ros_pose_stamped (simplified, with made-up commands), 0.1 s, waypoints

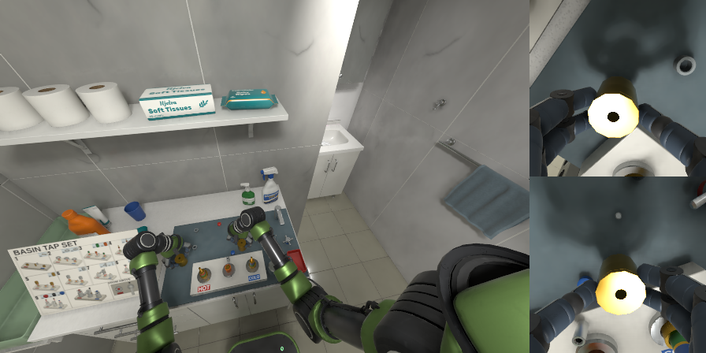R 517 18 993, 0 -2 -100, -28 -96 2, 33, tips 0 -24 145, 12 25 147, -12 26 146. L 499 288 991, -2 2 -100, 59 -81 -3, 32, tips 0 24 144, 12 -26 146, -12 -26 147. Base. Camera 116 -14 1792, 71 -14 -69, -19 -98 0
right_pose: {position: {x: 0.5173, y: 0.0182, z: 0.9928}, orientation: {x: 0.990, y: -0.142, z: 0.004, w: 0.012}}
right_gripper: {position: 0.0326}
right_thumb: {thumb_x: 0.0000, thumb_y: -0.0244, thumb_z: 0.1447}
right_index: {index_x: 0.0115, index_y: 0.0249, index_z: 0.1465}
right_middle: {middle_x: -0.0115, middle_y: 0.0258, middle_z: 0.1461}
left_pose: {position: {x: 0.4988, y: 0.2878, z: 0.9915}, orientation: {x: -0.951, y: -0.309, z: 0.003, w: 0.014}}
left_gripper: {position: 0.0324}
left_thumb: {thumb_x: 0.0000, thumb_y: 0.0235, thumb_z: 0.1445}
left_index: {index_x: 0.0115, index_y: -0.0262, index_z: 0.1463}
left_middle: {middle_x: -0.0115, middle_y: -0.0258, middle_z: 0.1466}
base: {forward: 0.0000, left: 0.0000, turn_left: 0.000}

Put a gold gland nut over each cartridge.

right_pose: {position: {x: 0.5074, y: 0.0146, z: 1.0366}, orientation: {x: 0.993, y: -0.116, z: 0.003, w: 0.012}}
right_gripper: {position: 0.0179}
right_thumb: {thumb_x: 0.0000, thumb_y: -0.0094, thumb_z: 0.1400}
right_index: {index_x: 0.0115, index_y: 0.0136, index_z: 0.1436}
right_middle: {middle_x: -0.0115, middle_y: 0.0128, middle_z: 0.1426}
left_pose: {position: {x: 0.4844, y: 0.2691, z: 1.0328}, orientation: {x: -0.932, y: -0.361, z: 0.005, w: 0.013}}
left_gripper: {position: 0.0179}
left_thumb: {thumb_x: 0.0000, thumb_y: 0.0032, thumb_z: 0.1367}
left_index: {index_x: 0.0115, index_y: -0.0087, index_z: 0.1414}
left_middle: {middle_x: -0.0115, middle_y: -0.0093, middle_z: 0.1416}
base: {forward: -0.0003, left: 0.0003, turn_left: 0.000}
